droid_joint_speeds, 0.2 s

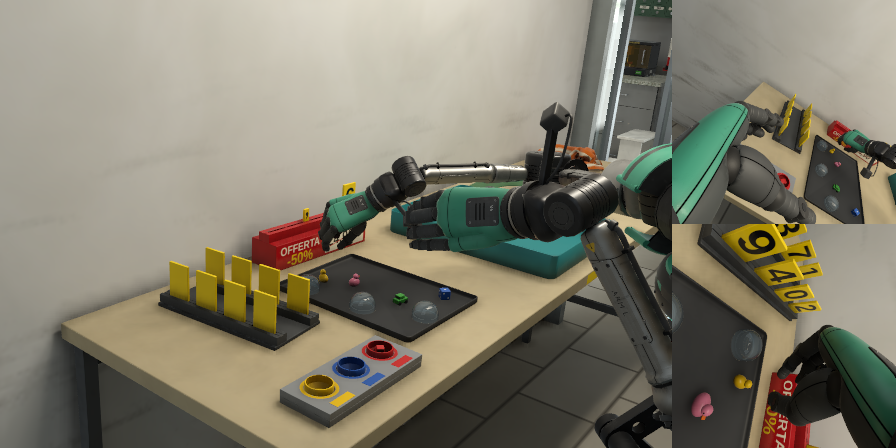R joints 80 69 -70 93 49 -55 -1, 629 -434 946, 22 -53 -82, 93 38 0, 8, tips 15 31 124, 15 63 126, 7 44 74, -10 40 66, -22 39 60. L joints 60 36 -13 110 83 -77 65, 512 88 1190, -13 -89 -43, -99 11 5, 96, tips 15 12 123, 21 -106 124, 4 -106 125, -13 -107 122, -28 -104 102. Torso joints 221. Base. Camera 748 994 1480, -8 -94 -32, -100 7 5

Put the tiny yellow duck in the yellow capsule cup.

[-0.04, -0.04, -0.01, -0.11, 0.00, 0.09, -0.04, 0.90, -0.001, -0.014, 0.000, -0.005, 0.013, 0.001, 0.000, 0.000, 0.000, 0.000, 0.000, 0.000, 0.000, 0.000, 0.000, 0.00, 0.00, 0.00, 0.00, 0.00, 0.00, 0.00, 0.00, 0.000, 0.000, 0.000, 0.000, 0.000, 0.000, 0.000, 0.000, 0.000, 0.000, 0.000, 0.000, 0.000, 0.000, 0.000, 0.000, 0.000, 0.000, 0.00]
